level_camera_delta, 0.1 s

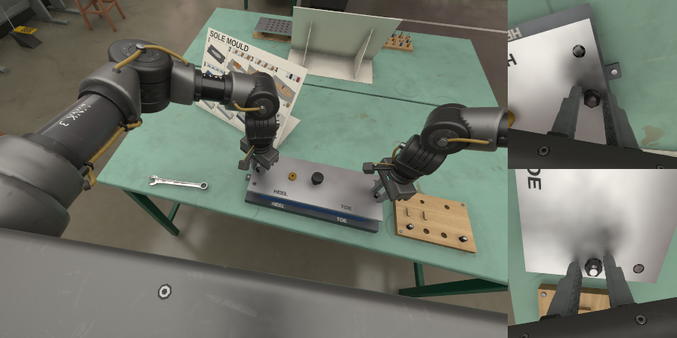R 377 632 297, 0 100 0, -9 0 100, 26. L 15 631 390, 0 100 1, -74 -1 68, 26. Base. Head 9 59. Camera 1512, 0 85 52, 100 0 0

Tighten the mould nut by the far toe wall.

R500499500500500500474 L500500500500500500474 B500500500 E500500
